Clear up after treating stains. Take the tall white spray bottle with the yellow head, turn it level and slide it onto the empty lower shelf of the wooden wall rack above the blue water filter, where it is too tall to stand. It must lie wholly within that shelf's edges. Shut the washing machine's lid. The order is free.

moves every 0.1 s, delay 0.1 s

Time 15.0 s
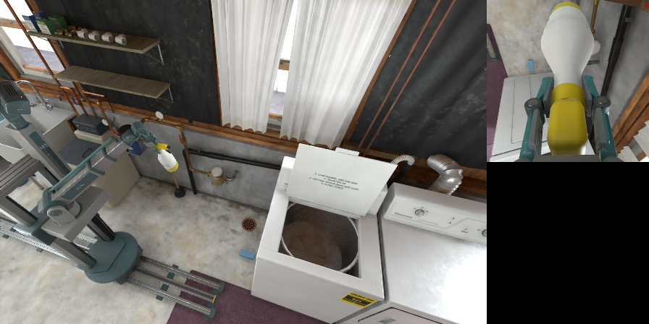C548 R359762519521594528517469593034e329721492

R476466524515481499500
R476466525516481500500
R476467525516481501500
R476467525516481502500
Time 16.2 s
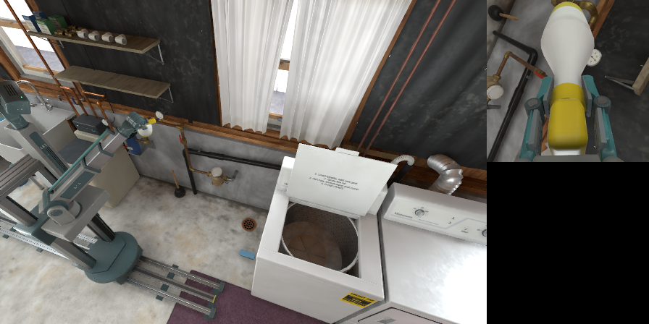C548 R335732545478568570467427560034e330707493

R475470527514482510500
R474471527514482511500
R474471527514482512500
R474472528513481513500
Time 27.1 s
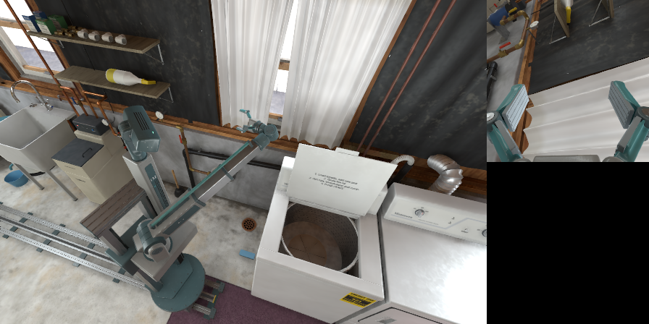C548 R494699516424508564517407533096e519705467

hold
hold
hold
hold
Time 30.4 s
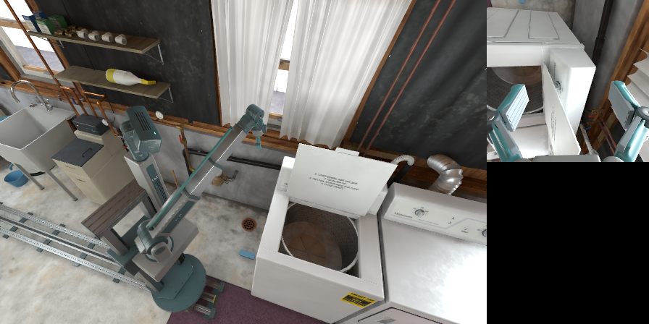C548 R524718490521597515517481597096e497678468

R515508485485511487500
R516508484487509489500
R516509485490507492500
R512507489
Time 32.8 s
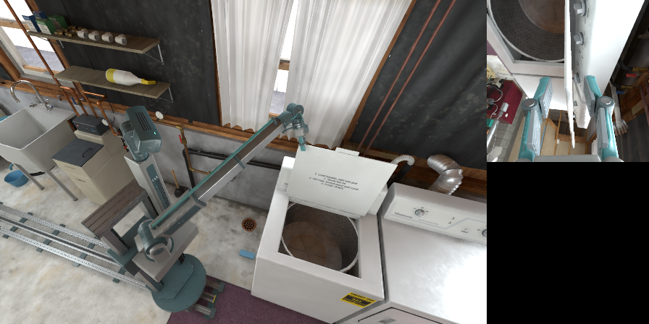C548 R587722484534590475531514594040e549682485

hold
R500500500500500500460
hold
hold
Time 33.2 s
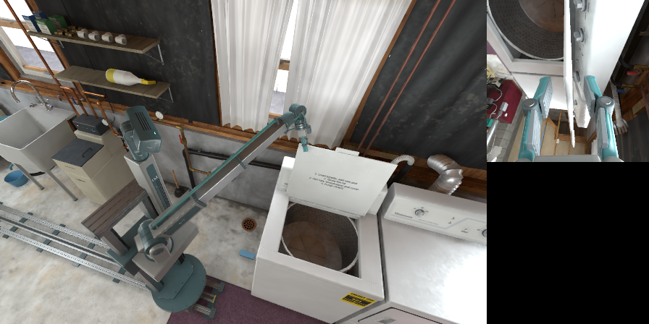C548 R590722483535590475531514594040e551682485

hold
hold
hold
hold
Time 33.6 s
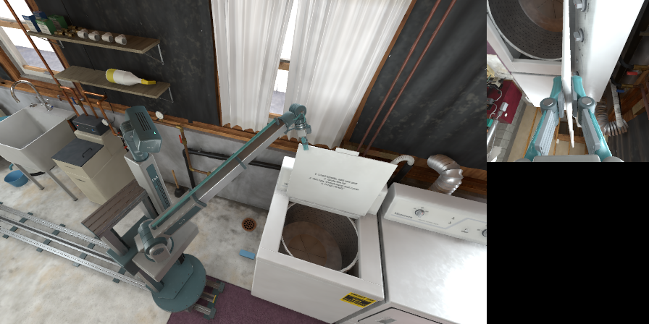C548 R590722483535590475531514594007e551682485

hold
hold
hold
R496498488503500499500
R492497474507500498500
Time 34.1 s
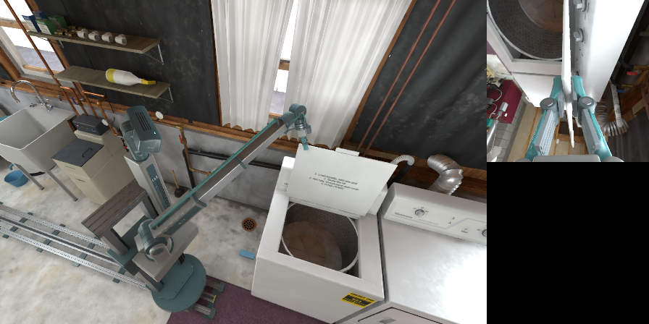C548 R590722483535590475531514594007e551682485

R486496455512500496500
R482497442516500495500
R480500435518500494500
R479504432518500494500
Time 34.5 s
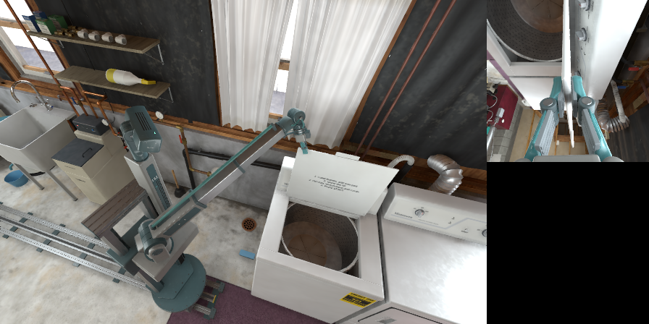C548 R586721471538591485531503595007e546681469

R479508432518500494500
R479512432518500494500
R479516433518500494500
R479520434518500494500
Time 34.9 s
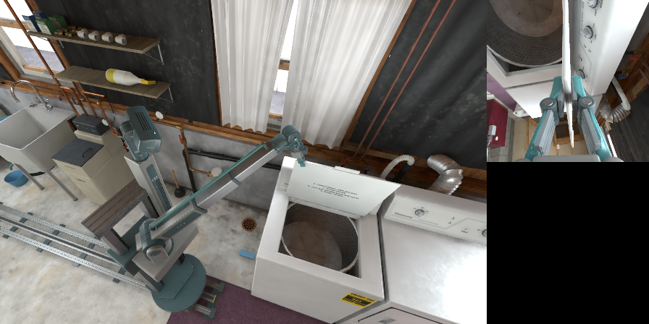C548 R579723449544590505530480593007e534685438

R480523436518500494500
R481527438517500494500
R481530440517500494500
R481534441517500494500
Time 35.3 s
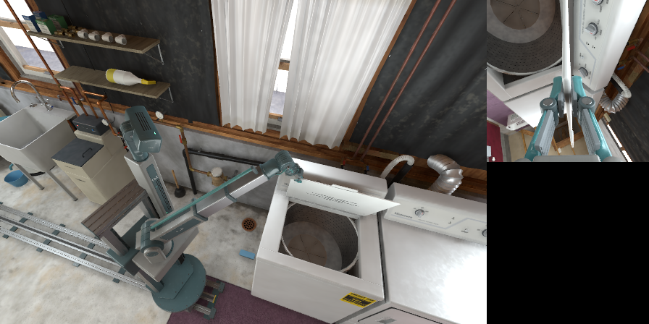C548 R572731427550583524528459587007e522696408

R482537442517500495500
R482540444517500495529
R483543447515501495500
R483546448514501496500
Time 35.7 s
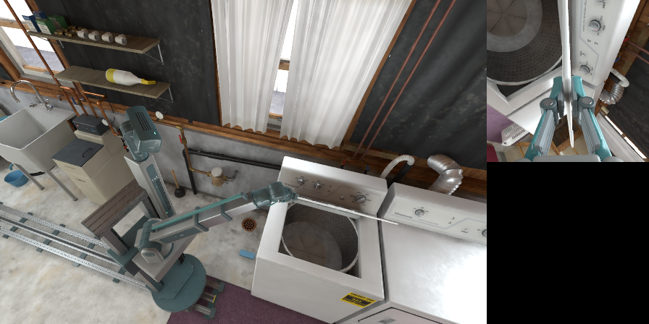C548 R565743408555573541524439576008e512713383

R484549451511501496500
R484551454509500497500
R484554457506500498500
R485557461503500499500
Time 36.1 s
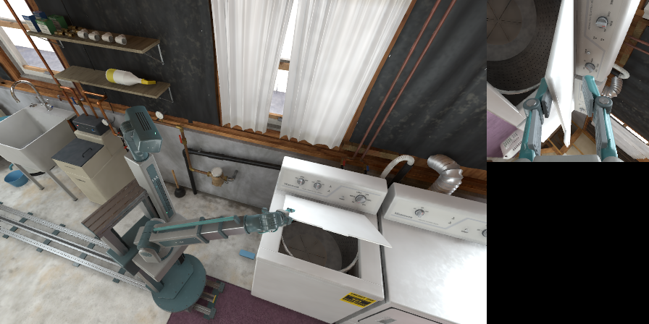C548 R560760391559563550521428566037e503733364

R487561465
R488563468
R490565472
R491566476
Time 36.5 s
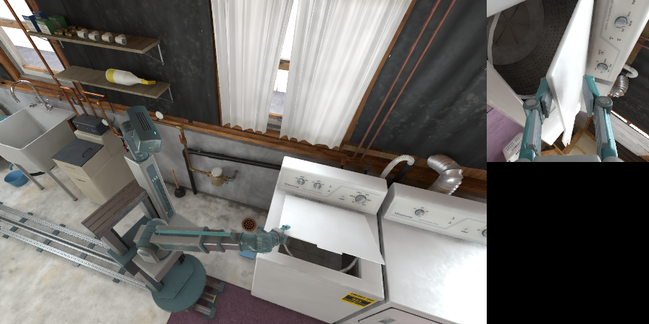C548 R556780379560561553520425563037e498752353

R492567480
R493566484
R494559488
R496548492
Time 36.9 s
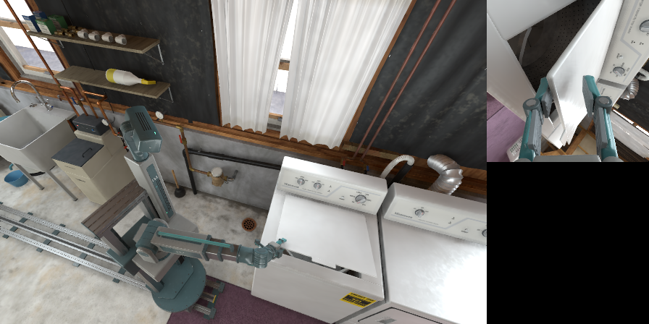C548 R553803371560561553520425563037e495771347

R496535494
R497524496498500501500
R497515496493500503500
R497508496488500505500
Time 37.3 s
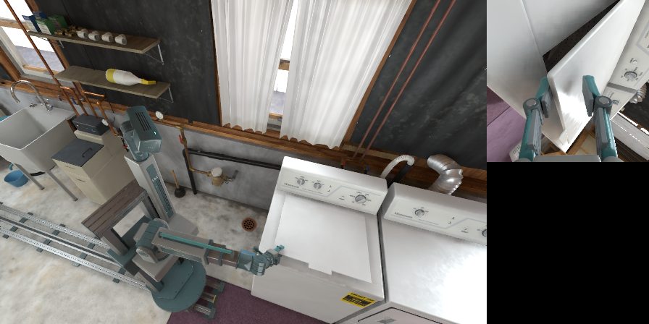C548 R552817369560561552521425563037e494783345

R498504495483499507500
R498502495480499508500
R498502495477499509500
R498502497476499509500
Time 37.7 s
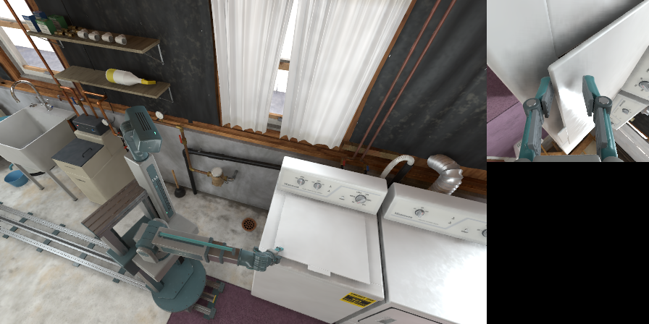C548 R552820367554573542525438575037e496780349

R499503497476499509500
R500504498477500509500
R500504498477500509500
R500504499477500509500
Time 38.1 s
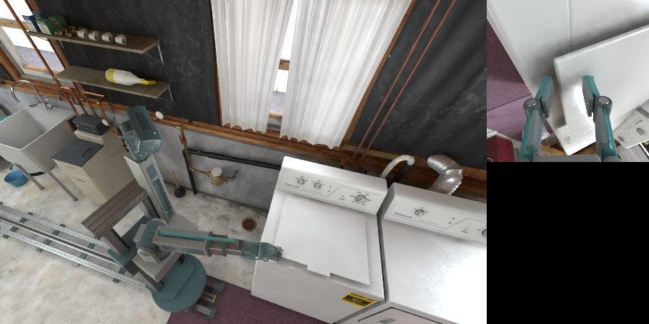C548 R551821366545587521529463588037e501774358

R500504500477499509500
R500506500479499509500
R500508500484499507500
R499509500489499505500
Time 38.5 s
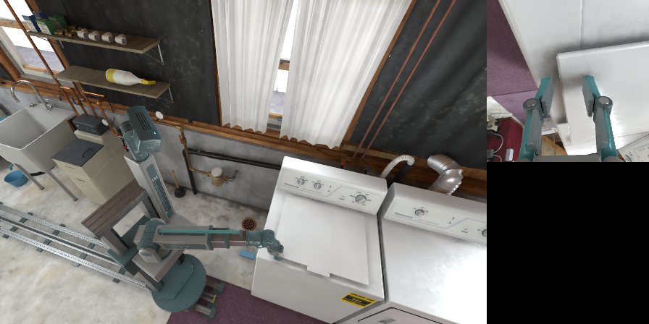C548 R552822367536593497531491595037e506771369

R499512499
R499515499497500501500
R499516499
hold
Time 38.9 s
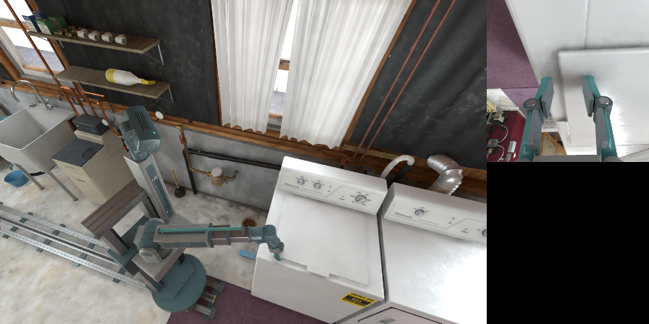C548 R552823367533594489531500595037e508772373

R499516498
hold
hold
R499504497497500503540
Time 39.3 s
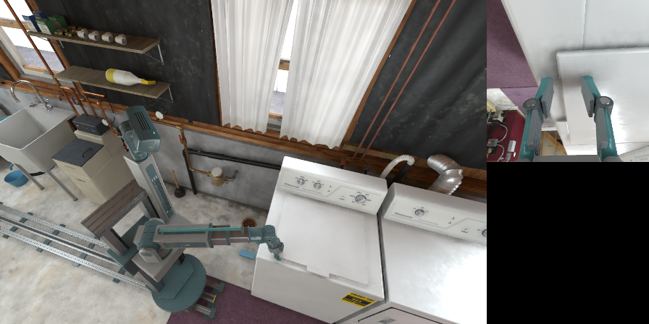C548 R552823367535593490531498595037e508772373

R497491498497500503540
R488474501497500503540
R477458505498500501540
R462454509499500501538
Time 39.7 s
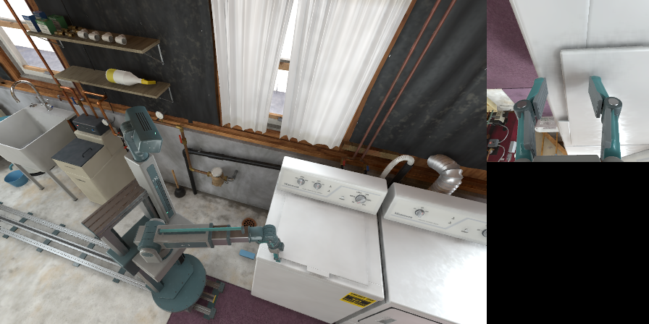C548 R551821367533594489531501595058e507770373

R452459511
R446465512
R445469512
R453474510
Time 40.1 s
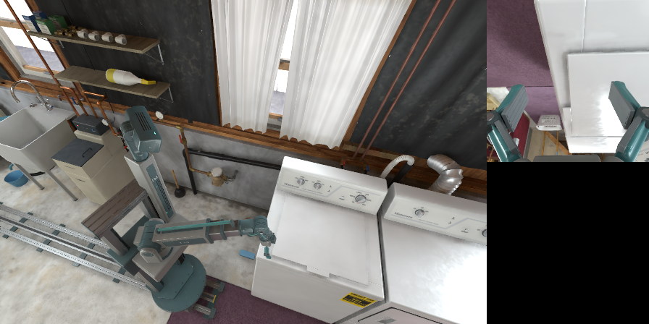C548 R537806370532594488531502595096e494758376

R463480508
R478488505
hold
R497499501
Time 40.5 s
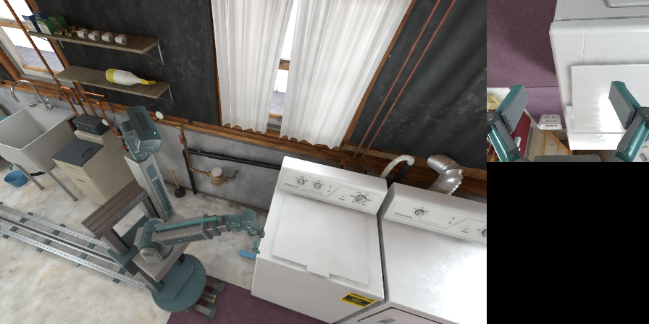C548 R523798373532594488531502595096e481752379

hold
hold
hold
hold
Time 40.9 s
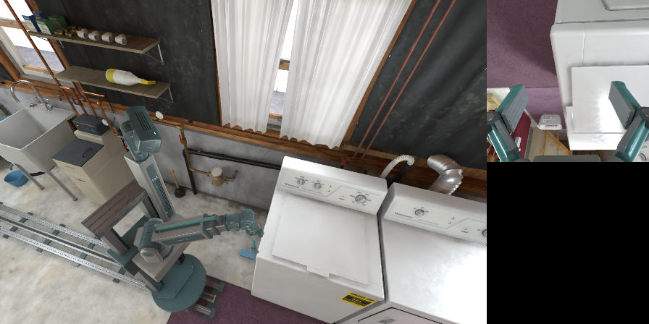C548 R522798373532594488531502595096e480752379

hold
hold
hold
hold
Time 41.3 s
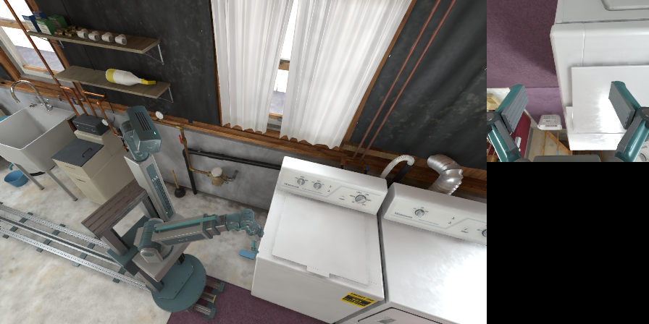C548 R522798373532594488531502595096e480752379

done
